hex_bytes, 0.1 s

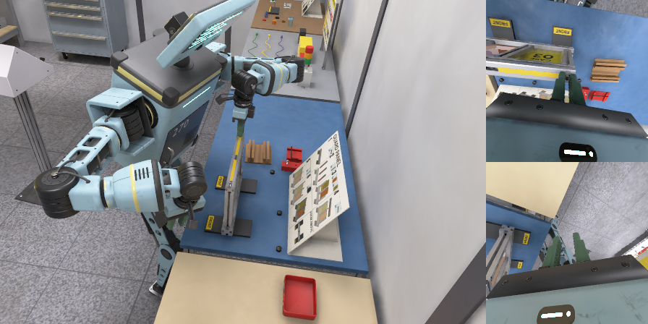R -143 813 713, -26 95 14, -82 -14 -55, 24. L 40 785 1159, 0 100 1, 22 0 98, 9. Base. Camera 1043, 4 63 78, 100 -6 0

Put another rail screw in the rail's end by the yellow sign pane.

800800800800800800C798008008007FF800912FFF800800800
